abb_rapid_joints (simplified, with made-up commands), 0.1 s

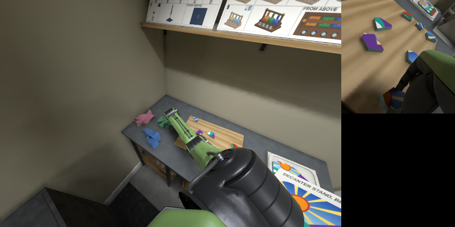R joints 25 25 61 -113 135, 436 -448 66, 5 5 -100, -88 -47 -7, 20, tips 15 22 124, 15 70 125, 6 45 63, -11 43 56. Torso joints 853. Base. Head -40 45. Camera 126 -73 792, 54 -45 -72, -64 -77 0
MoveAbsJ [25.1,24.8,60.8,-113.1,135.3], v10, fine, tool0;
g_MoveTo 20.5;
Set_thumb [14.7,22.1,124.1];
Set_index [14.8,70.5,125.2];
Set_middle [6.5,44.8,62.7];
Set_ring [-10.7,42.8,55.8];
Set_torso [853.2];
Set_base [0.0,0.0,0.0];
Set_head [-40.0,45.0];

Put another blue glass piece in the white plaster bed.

MoveAbsJ [24.5,29.4,64.4,-108.6,129.8], v300, fine, tool0;
g_MoveTo 5.2;
Set_thumb [15.6,32.6,122.1];
Set_index [16.1,60.6,123.1];
Set_middle [6.5,44.8,62.6];
Set_ring [-10.8,42.8,55.7];
Set_base [-0.1,0.0,0.0];
Set_head [-39.8,45.0];
